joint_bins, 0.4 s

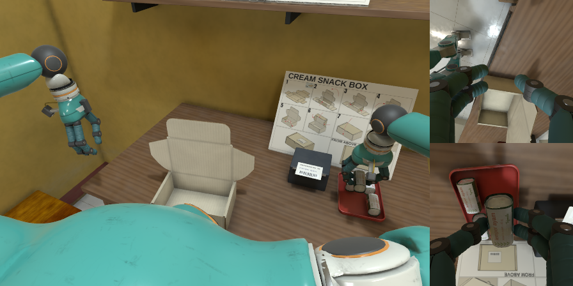R joints 57 84 -53 98 80 -72 -46, 494 -434 110, 23 -5 -97, 24 97 1, 27, tips 0 -23 145, 12 21 147, -12 21 146. L joints 83 82 -62 102 106 -89 -139, 446 302 231, -1 -14 -99, 100 0 -1, 32, tips 0 25 145, 12 -24 146, -12 -24 146. Torso joints 478. Base. Camera -119 -118 676, 80 12 -59, 12 -99 -4

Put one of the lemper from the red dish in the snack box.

129 129 129 129 129 126 128 25 128 128 128 128 128 128 128 128 128 128 128 128 128 128 128 128 66 128 128 128 128 128 128 128 128 128 128 128 128 128
